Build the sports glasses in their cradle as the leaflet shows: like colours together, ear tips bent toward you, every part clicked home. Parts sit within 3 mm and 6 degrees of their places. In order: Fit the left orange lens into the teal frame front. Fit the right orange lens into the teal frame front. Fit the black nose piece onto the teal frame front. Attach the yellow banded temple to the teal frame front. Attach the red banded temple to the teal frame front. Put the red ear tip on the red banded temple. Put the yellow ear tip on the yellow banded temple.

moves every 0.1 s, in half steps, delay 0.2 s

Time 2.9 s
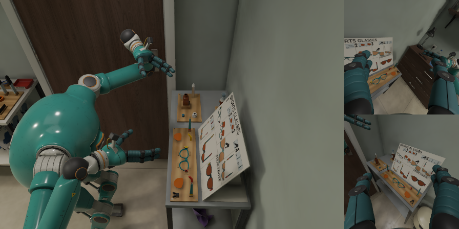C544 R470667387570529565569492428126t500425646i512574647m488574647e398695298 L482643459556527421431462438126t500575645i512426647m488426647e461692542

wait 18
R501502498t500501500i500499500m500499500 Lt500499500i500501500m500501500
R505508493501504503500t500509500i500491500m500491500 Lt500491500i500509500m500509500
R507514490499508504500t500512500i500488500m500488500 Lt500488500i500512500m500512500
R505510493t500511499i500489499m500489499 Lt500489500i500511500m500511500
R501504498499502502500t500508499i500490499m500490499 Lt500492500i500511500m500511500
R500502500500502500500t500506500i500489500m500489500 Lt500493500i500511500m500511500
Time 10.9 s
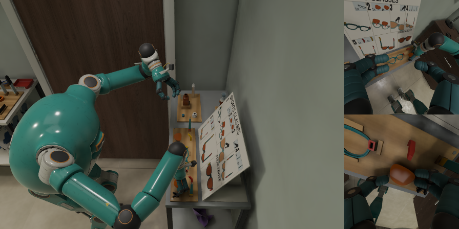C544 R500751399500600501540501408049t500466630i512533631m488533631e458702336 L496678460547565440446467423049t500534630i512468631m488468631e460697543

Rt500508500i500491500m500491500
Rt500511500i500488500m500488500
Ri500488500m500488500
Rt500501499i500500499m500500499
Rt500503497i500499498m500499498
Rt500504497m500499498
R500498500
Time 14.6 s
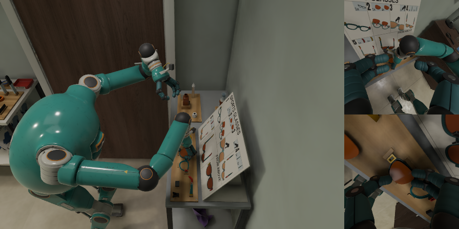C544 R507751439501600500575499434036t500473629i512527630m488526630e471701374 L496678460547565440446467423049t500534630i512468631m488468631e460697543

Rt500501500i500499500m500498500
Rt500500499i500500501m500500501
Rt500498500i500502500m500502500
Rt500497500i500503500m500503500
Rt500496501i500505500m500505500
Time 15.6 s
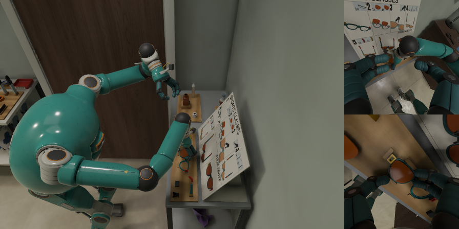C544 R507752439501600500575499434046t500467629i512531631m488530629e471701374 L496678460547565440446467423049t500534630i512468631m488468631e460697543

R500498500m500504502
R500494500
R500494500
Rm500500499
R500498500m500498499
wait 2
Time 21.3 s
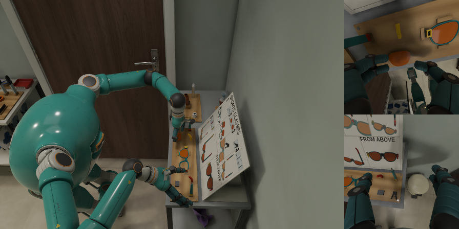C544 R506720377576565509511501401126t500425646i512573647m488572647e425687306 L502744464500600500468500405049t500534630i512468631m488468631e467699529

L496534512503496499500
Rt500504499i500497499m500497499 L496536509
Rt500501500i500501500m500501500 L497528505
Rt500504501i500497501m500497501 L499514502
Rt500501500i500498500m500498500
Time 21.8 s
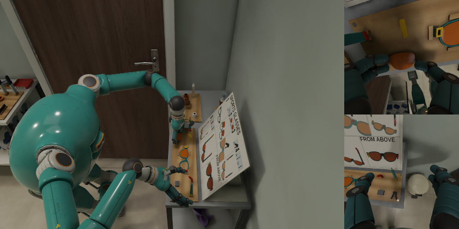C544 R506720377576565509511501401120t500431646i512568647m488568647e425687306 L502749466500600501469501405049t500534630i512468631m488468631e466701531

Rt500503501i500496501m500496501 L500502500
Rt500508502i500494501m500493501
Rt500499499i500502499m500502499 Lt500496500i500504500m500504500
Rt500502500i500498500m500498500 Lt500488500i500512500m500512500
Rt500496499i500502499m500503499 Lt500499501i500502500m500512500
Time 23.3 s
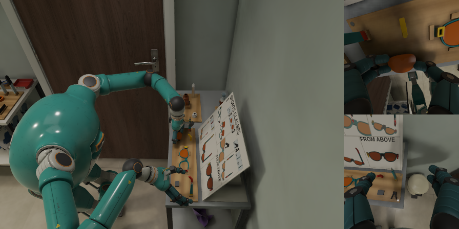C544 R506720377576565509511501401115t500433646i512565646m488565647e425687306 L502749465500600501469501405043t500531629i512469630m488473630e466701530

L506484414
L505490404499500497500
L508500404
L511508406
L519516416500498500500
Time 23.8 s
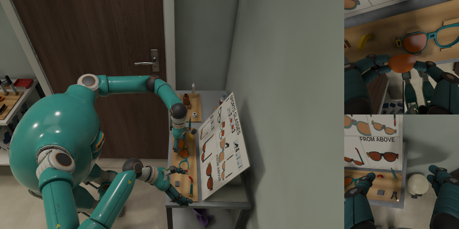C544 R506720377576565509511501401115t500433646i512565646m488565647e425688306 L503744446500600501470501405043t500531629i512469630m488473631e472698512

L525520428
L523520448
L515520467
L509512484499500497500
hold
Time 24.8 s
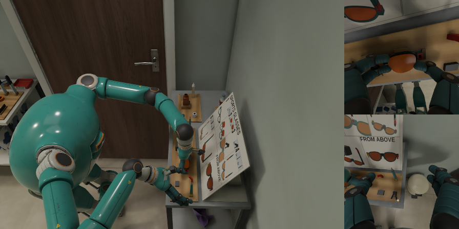C544 R506720377576565509511501401115t500433646i512565646m488565647e425687306 L509750422500600502471502404043t500531629i512469630m488473631e473698487

Rt500499500i500498500m500499500 L497510501498500503500
Rt500499500i500496500m500497500 L497512501
Rt500502499i500496500m500498499 L498514499
Rt500504499i500497500m500497499 Li500503502
Rt500504500m500497500
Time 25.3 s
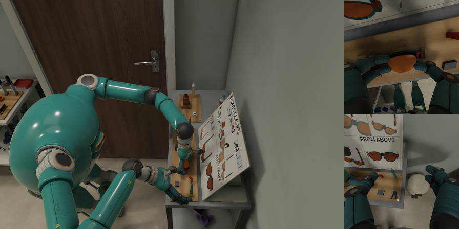C544 R506720377576565509511501401103t500438646i512558647m488559647e425687306 L508750422499600497471497404043t500532630i512470629m488473631e473700489

Rt500501500i500498500m500499500
Rt500507501i500494501m500495501
Rt500501500i500499500m500499500 Lt500497499i500502502m500501500
Rt500506500i500496500m500495500 Lt500499500i500501501
Rt500498499i500502499m500501499 Lt500501500i500500501m500499500
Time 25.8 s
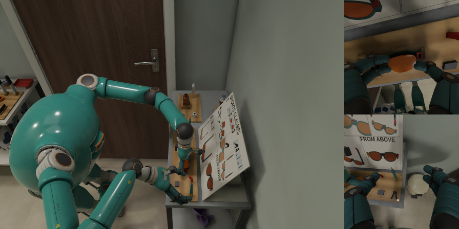C544 R506720377576565509511501401093t500444646i512553647m488555647e425688306 L508750422499600498471497404043t500532630i512470629m488473630e473700489

Rt500499500 Lt500502500i500498503m500498500
Rm500502500 L499510502
Rt500499500 L499506502
Ri500501500 L499502502i500498504
Li500497504m500499500
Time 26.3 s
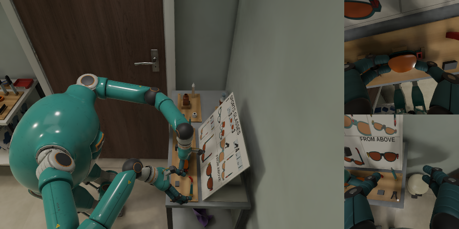C544 R506720377576565509511501401092t500445646i512553646m488554646e425688306 L508750422499600498471497404046t500534630i512470628m488472630e473700489

Li500497504
hold
Lt500500499
Li500496503
Lt500500501i500504501m500504501
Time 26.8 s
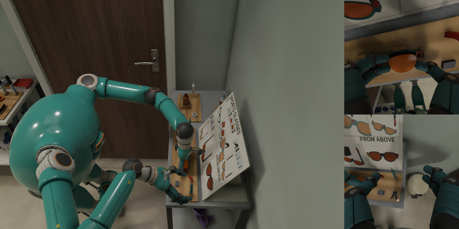C544 R506720377576565509511501401092t500445646i512554646m488554647e425687306 L508750422499600497471497404047t500534630i512469631m488471630e473699489

Lt500499501i500508500m500508500
Lt500497500i500502499m500501500
Lt500494499i500501499m500499499
hold
L500500500t500494498i500502500m500501499
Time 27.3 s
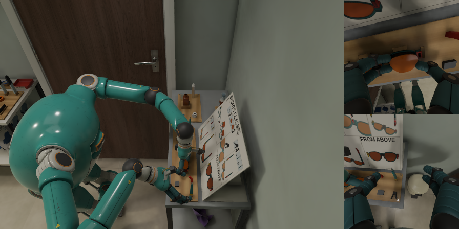C544 R506720377576565509511501401092t500445646i512554646m488554647e425687306 L508750422499600497471497404044t500535630i512473631m488475631e473699489

L499496502500500500500
L499496502500504500500i500504500m500502500
L498498503500506500500
L498500503500504500500
hold
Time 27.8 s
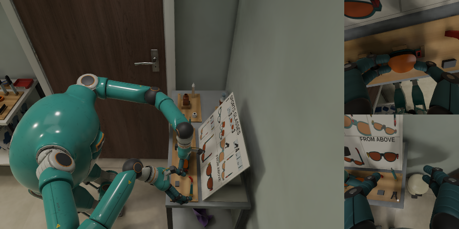C544 R506720377576565509511501401092t500445646i512554646m488554647e425687306 L507749422498600497470497405043t500532629i512470631m488473630e473699489

hold
hold
Rt500509500i500491500m500492500 L498504499500502500500
Rt500502500i500498500m500499500 L498508499500504500500
Rt500506500i500495500m500496500 L500508500500504500500
Ri500495500m500495500 L500508500
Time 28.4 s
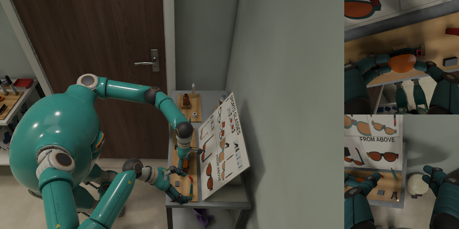C544 R506720377576565509511501401089t500446646i512553646m488553647e425687306 L507750423498600497467497406043t500532629i512470631m488473630e473699490

Rt500507500m500496500 L501510498500502500500
Rt500501500i500495500m500495500 L502510497
Rt500501500m500496500
Rt500501500
Rt500502500
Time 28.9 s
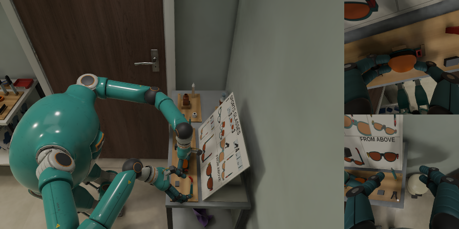C544 R506720377576565509511501401075t500454646i512545646m488547647e425687306 L507750422499600498465498406043t500532629i512471630m488473630e473699489

Rt500502500i500496500m500497500
Rm500497500
Rt500509500i500489500m500489500 L502500501
Rt500511500i500488500m500488500 L501492503
Rt500512500i500488500m500488500 L496482512
Rt500512500i500488500m500488500 L490474525
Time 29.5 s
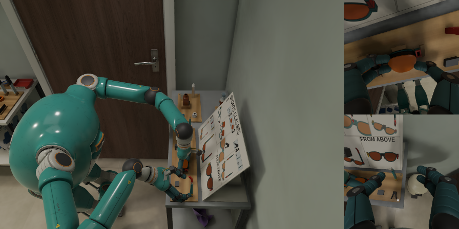C544 R506720377576565509511501401065t500457646i512539646m488540647e425688306 L507750422499600498465498406043t500532629i512471630m488473630e473699489

Rt500512500i500495500m500495500 L481474545499498502500
Rt500506500i500495500m500494500 L475476568
Rt500501500i500499500m500499500 L479482583502498501500
Rt500504498i500495499m500494499 L488490591503496499500
Rt500502500i500498500m500498500 L495502596
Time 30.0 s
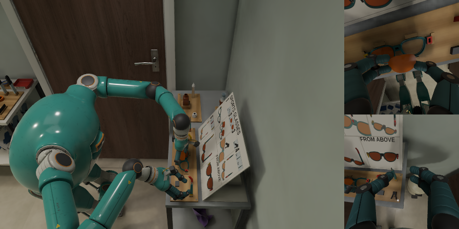C544 R506720377576565509511501401033t500475646i512525647m488526647e425687306 L504744432499600497466497406043t500532629i512470631m488473630e474698501

Rt500505499i500497499m500496499 L497510593502498501500
Rt500509497i500494498m500494498 L497520583502498501500
Rt500499500i500500501m500501500 L496528570502498501500
Rt500497501i500502501m500502501 L495528553502498501500
L496524534
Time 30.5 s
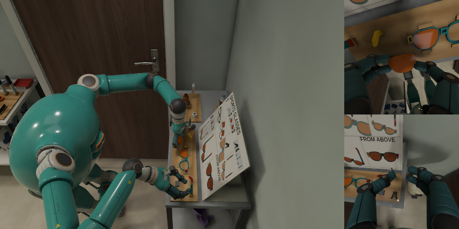C544 R506720377576565509511501401023t500480644i512520645m488520646e425687306 L502745457500600499468499405043t500532629i512470631m488473630e469699524

L499514516
hold
hold
L503504499
L503508499501498498500
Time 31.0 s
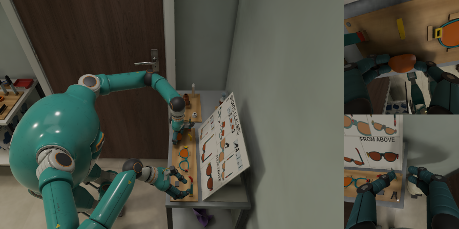C544 R506720377576565509511501401027t500477645i512522646m488522647e425687306 L502750465499600499469499405043t500532629i512470631m488473630e466701531

L502508501
L500504500
L500502500
hold
hold
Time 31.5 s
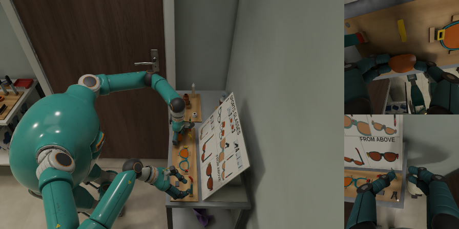C544 R506720377576565509511501401027t500477645i512522646m488522647e425687306 L502751465500600500470500405043t500532629i512470631m488473630e466702531

Lt500498500i500502500m500501500
Lt500499500i500500501m500501500
Lt500502500i500498500m500498500
Lt500503500i500497500m500497500
Lt500503501i500496502m500496500
Lt500503502
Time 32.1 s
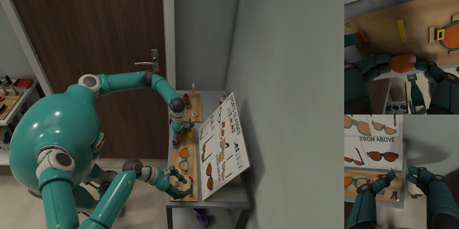C544 R506720377576565509511501401027t500477645i512522646m488522647e425687306 L502751465500600500470500405046t500533630i512469631m488472631e466702531

Lt500501501i500496503
Li500496503
L499502502i500495503
L501498503
L501496503i500495503
L502498501497500501500
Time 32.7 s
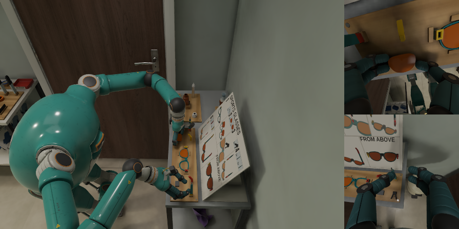C544 R506720377576565509511501401027t500477645i512522646m488522647e425687306 L502751465500600500470500405051t500536631i512468632m488469631e466702531

L500500500i500497501
L500500500500500500500
hold
hold
L502500497500496500500i500499500
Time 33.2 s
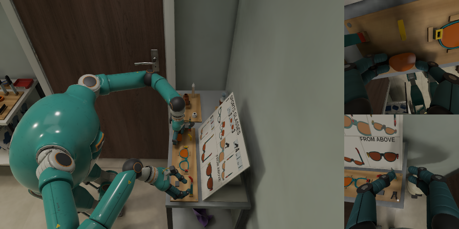C544 R506720377576565509511501401027t500477645i512522646m488522647e425687306 L502750465500600499470499405052t500536631i512464635m488469631e466701531

L503500495500494500500i500500499
L503500495i500501499
L501500498500498500500i500502499m500498502
Li500502499
Lt500499501i500502499
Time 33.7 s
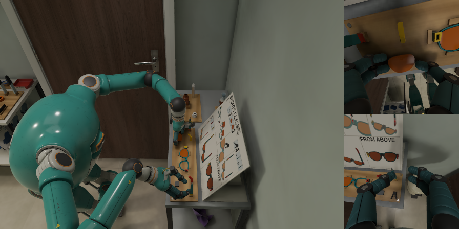C544 R506720377576565509511501401027t500477645i512522646m488522647e425687306 L503750465500600499473499404053t500536631i512464634m488469631e466701530

Lt500495499i500505497m500504499
Lt500487498i500513497m500512498
Li500512498
Lt500502500i500499499m500498499
Lt500500499i500500498m500499498
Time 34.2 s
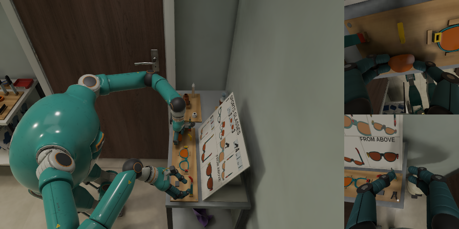C544 R506720377576565509511501401027t500477645i512522646m488522647e425687306 L503750465500600499473499404042t500530631i512471631m488471632e466701530

Lt500499498m500500498
L500500500t500497498i500502499m500502499
L500492500
L501486498t500496499i500504500m500503500
L502480487
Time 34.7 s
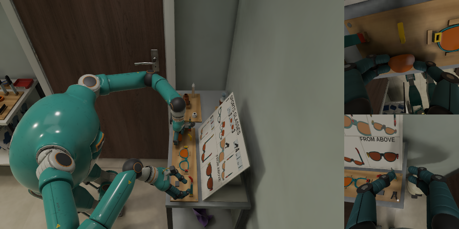C544 R506720377576565509511501401027t500477645i512522646m488522647e425687306 L503750465500600499473499404044t500531630i512470630m488470630e466701530

L501478474
L503476453m500503499
L503478432500502500500
L502484416
L502490409500502500500
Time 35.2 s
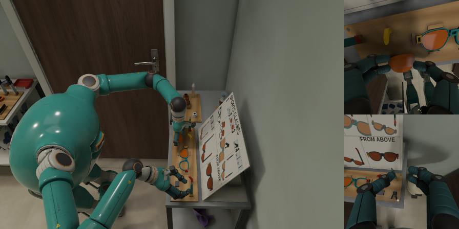C544 R506720377576565509511501401027t500477645i512522646m488522647e425687306 L503744457500600499473499404043t500531630i512470631m488471631e469699525

L505498404
L513506407t500496499i500503499m500503500
L521512417499502497500
L525518432
L522520450m500503499
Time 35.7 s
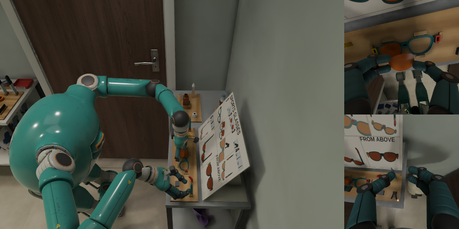C544 R506720377576565509511501401027t500477645i512522646m488522647e425688306 L505743432500600500471499404042t500530630i512471631m488471631e474697502

L517518468
L509512484
hold
hold
hold
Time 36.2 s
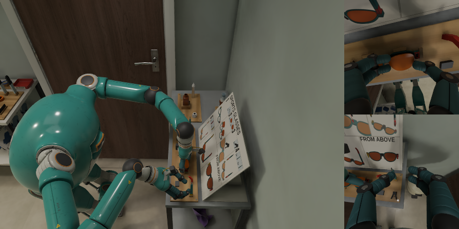C544 R506720377576565509511501401027t500477645i512522646m488522647e425688306 L509748422500600499471500404042t500530630i512471631m488471631e473697487

L497502501500512500500
L496504502500522500500
L496506502
L497508501500504500500
L500510500
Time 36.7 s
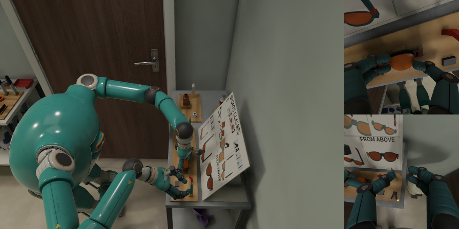C544 R506720377576565509511501401027t500477645i512522646m488522647e425687306 L508748422500600499462500408042t500530630i512471631m488471631e473697488

L500508500
hold
hold
Lt500498500i500501500m500502500
Lt500499500i500500501m500500501
Lt500502500i500498500m500498500
